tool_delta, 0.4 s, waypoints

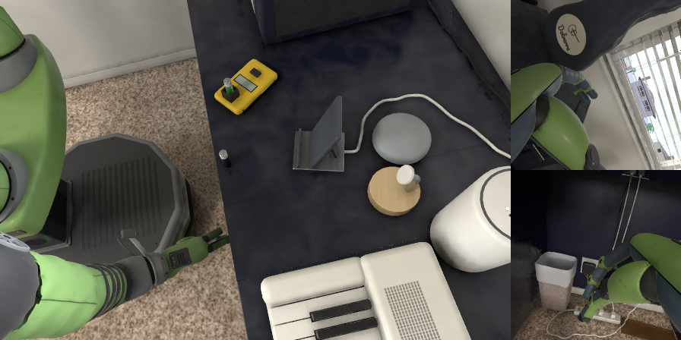R -195 816 201, 23 87 44, 95 -31 11, 9, tips 14 29 146, 24 52 144, 6 53 144. L -166 249 664, 69 -8 -72, -72 -18 -67, 118, tips 15 27 141, 23 -110 144, 6 -110 144. Camera 1446, -10 91 41, 99 11 0

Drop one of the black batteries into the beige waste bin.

R458467591500500500491t501505500i499497499m500496498 L500500500500500500500
